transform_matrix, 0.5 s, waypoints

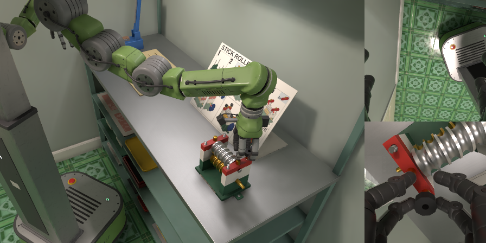R 128 -793 161, 0 0 -100, 87 49 0, 19, tips 18 -18 147, 18 18 147, -18 19 147, -18 -19 147. L 418 256 162, 0 0 -100, -38 -92 0, 126, tips 18 74 147, 18 -74 147, -18 -74 147, -18 74 147. Base. Camera -535 -936 809, 68 36 -63, 48 -88 2
right matrix: -0.493 0.870 0.003 0.128 0.870 0.493 -0.003 -0.793 -0.004 0.001 -1.000 0.161; gripper: 0.019; thumb: 0.018 -0.018 0.147; index: 0.018 0.018 0.147; middle: -0.018 0.019 0.147; ring: -0.018 -0.019 0.147
left matrix: 0.924 -0.382 -0.001 0.418 -0.382 -0.924 0.001 0.256 -0.002 -0.001 -1.000 0.162; gripper: 0.126; thumb: 0.018 0.074 0.147; index: 0.018 -0.074 0.147; middle: -0.018 -0.074 0.147; ring: -0.018 0.074 0.147
base: 0.000 0.000 0.000

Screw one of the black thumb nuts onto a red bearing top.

right matrix: 0.632 0.775 -0.002 0.148 0.775 -0.632 0.000 -0.795 -0.001 -0.001 -1.000 0.161; middle: -0.018 -0.008 0.135; ring: -0.018 0.009 0.135
left matrix: 0.924 -0.382 -0.002 0.418 -0.382 -0.924 0.000 0.256 -0.001 0.001 -1.000 0.162
